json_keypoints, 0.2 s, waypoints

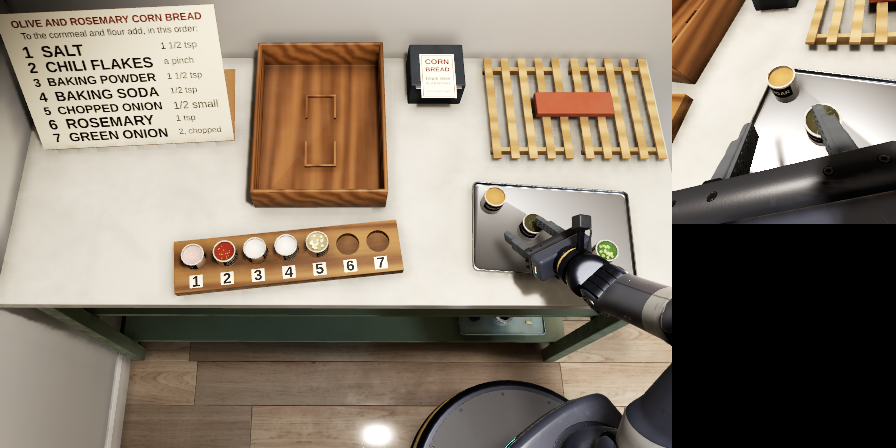R 467 -173 87, 79 -11 -61, -14 -99 -1, 62. Base. Camera 319 375 1202, 31 -21 -93, -57 -82 0
{"arm": {"points": [372.5, -159.2, 160.5, 472.7, -132.2, 87.6, 460.9, -213.0, 87.2]}, "base": [0.0, 0.0, 0.000]}

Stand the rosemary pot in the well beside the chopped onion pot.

{"arm": {"points": [350.0, -188.6, 154.2, 451.2, -168.3, 80.7, 434.5, -248.2, 80.9]}, "base": [0.1, 0.0, 0.000]}
